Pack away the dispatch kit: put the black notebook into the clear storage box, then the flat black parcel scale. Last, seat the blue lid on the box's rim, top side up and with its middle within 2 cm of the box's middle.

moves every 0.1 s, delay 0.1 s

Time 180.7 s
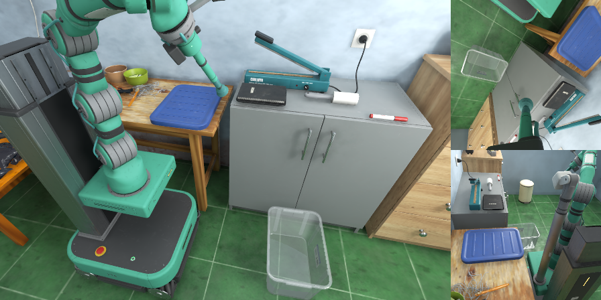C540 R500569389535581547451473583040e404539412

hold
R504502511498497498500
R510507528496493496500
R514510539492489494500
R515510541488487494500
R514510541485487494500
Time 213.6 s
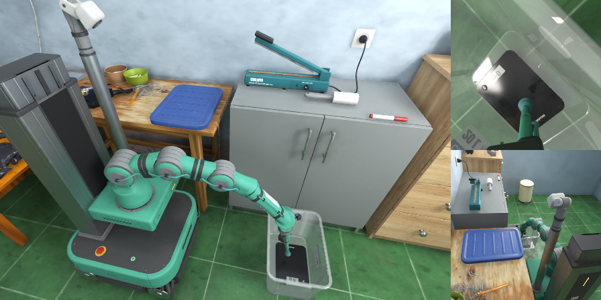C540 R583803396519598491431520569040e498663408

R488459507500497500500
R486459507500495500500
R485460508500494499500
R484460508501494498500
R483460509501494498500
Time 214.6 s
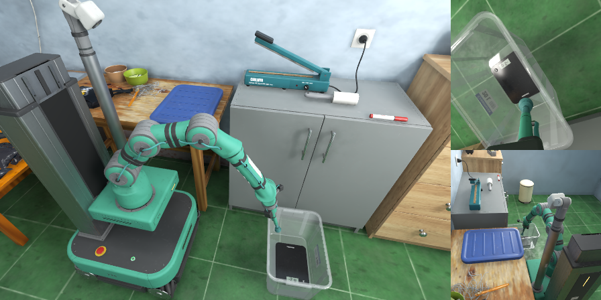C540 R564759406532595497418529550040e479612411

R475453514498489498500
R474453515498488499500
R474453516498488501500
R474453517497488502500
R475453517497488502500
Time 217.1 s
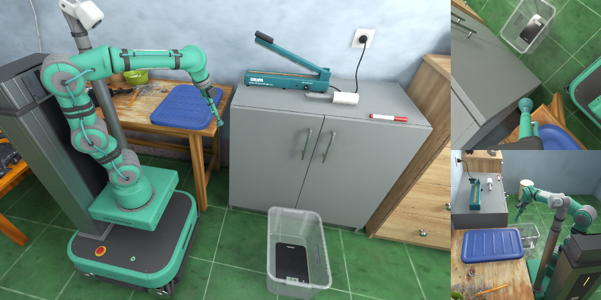C540 R492641466527595514432530433040e387566407

R463481536501488502500
R463484537501488502500
R462486537501489502500
R462488537502489502500
R462489538502490502500
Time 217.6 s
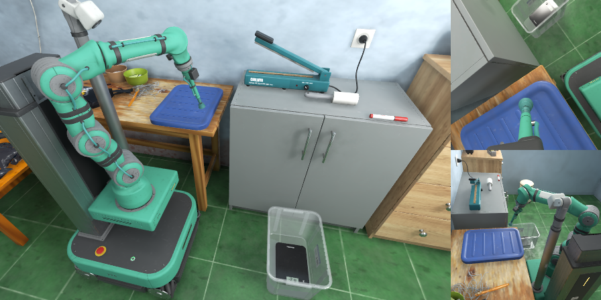C540 R473633484523596519446529421040e387567402

R462490538502490503500
R461491538503491503500
R462491536503492503500
R466491532502493502500
R473493526502495502500
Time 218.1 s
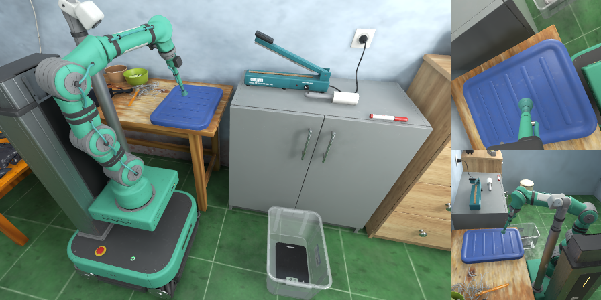C540 R452628504516596525459529414040e393566401

R484495514502497502500
hold
hold
hold
hold
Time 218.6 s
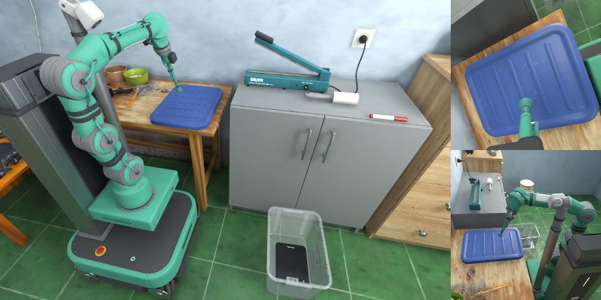C540 R446627510513595527461530413040e395566403

hold
R504513501495500499500
R508528502491501499500
R509536503489501499500
R510534502490501498460
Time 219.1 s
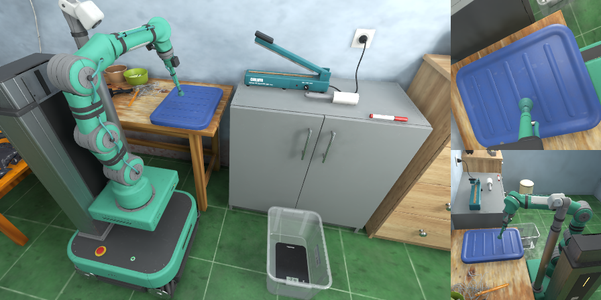C540 R448635511514597518461523411040e397565407

R508529502492501498500
R505522501496501499500
R503517501498500499500
R503514500
R502508500
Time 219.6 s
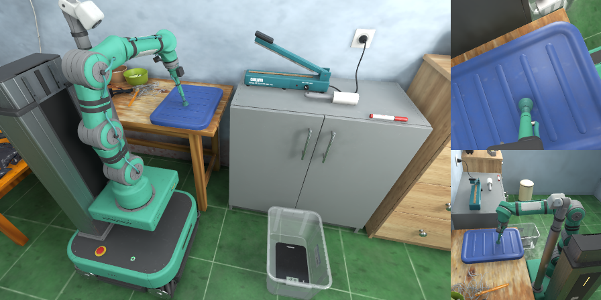C540 R451650512517598507461513409000e402565418

hold
hold
hold
R501486499
R503472497502500499500
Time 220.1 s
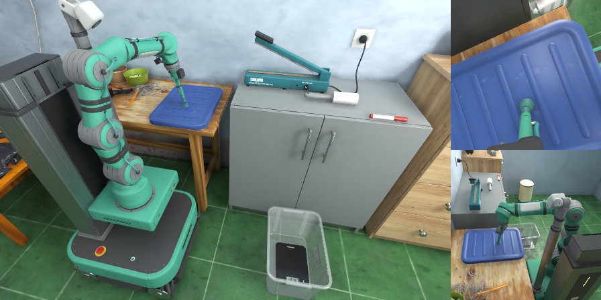C540 R452649511516598507461513409000e402565418

R510461493504500499500
R517458489505499500500
R521458488506500500500
R520465488506500499500
R513479493
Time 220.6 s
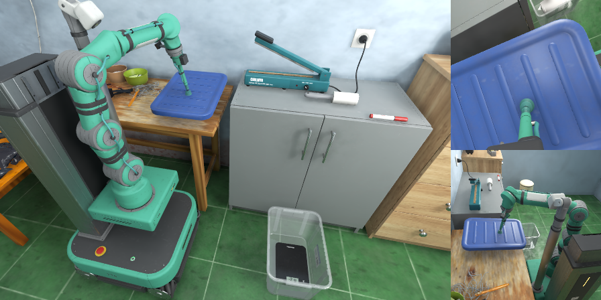C540 R460628506516597516461521410000e399565412

hold
hold
R501499500501500499500
hold
hold
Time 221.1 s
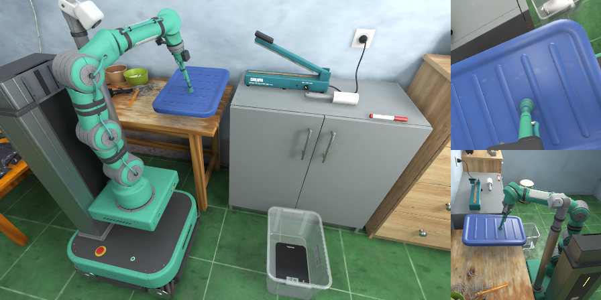C540 R461626506517597517462523410000e399565411

hold
hold
R500499500
R500500500
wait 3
R502481494
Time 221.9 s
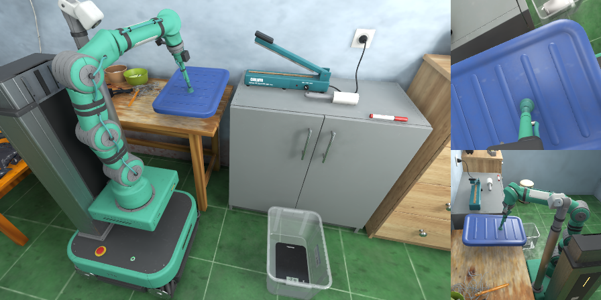C540 R461627506517597517462523410000e398565411

R503464486501500499500
R505455479
R508455475501500498500
R514462467500500497500
R519473459500501497500
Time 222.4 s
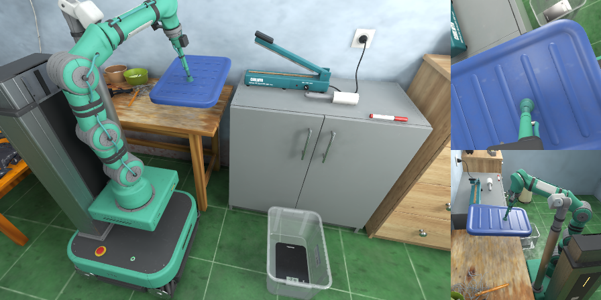C540 R465606493519596519463525411000e395565408

R524487456499501497500
R528496454499501496500
R531501455498501496500
R532502455497501496500
R533501456496501496500
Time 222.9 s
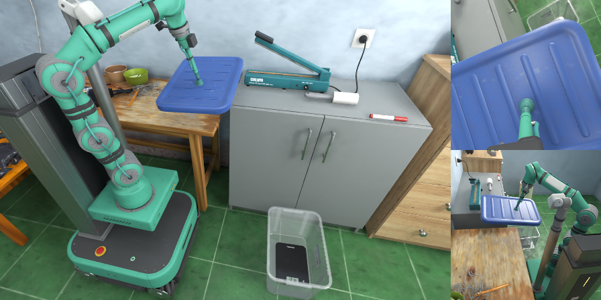C540 R480603469524596517463525410000e388565406

R533499456496501496500
R534498456495501497500
R534498456495501497500
R534498456495501497500
R533498455495500498500
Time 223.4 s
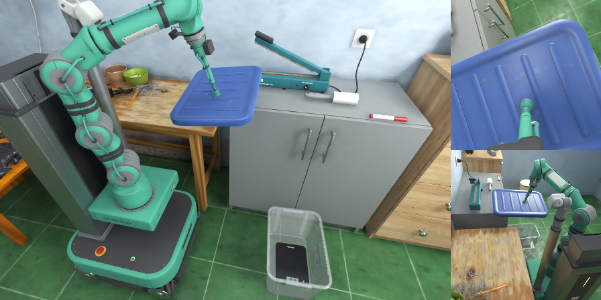C540 R497602444528595510464520409000e390565412

R533499455495500498500
R533501455496501498500
R531502455496501498500
R530503454495501498500
R528506453495501498500
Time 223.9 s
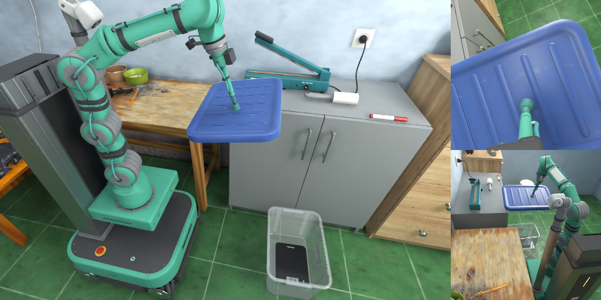C540 R514603420530595502464514408000e402564415

R526511453496501499500
R521518454496500499500
R514525456496500499500
R505534461
R498541467498500499500
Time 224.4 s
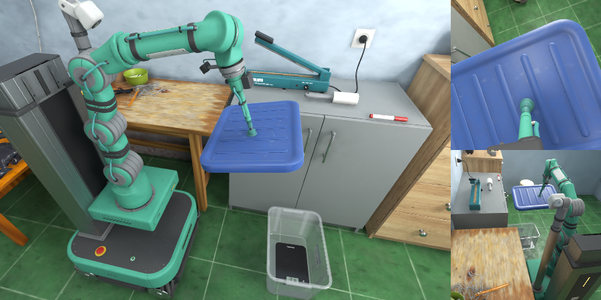C540 R524615395531595496464508407000e408565413

R492546475498500500500
R490548482498500501500
R490551487
R492552490499500500500
R495552492
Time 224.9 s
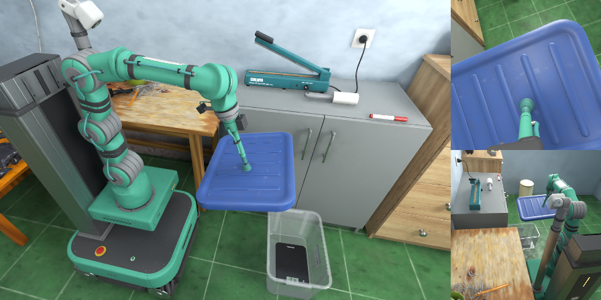C540 R519640386531595493464505407000e403565414

R499552495
R506552496
R512552496500499500500
R518550497
R523548498
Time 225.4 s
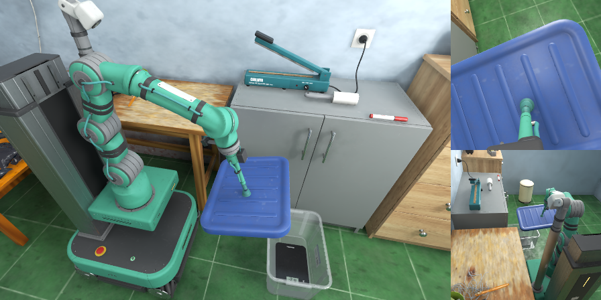C540 R523672383530595492464503407000e412568412

R527546497501500498500
R531544497
R534541498500499498500
R535541499
R537539499501499498500
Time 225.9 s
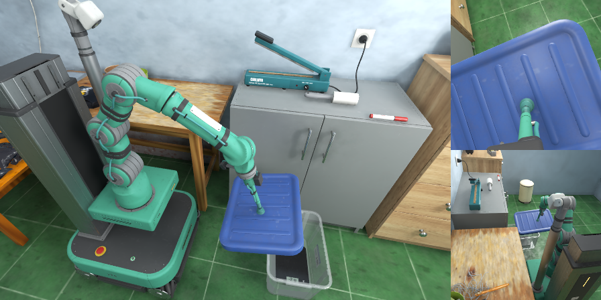C540 R540696382531595492465504406000e435575407

R538538500
R539538500501499499500
R540538501
R540537502
R539537503
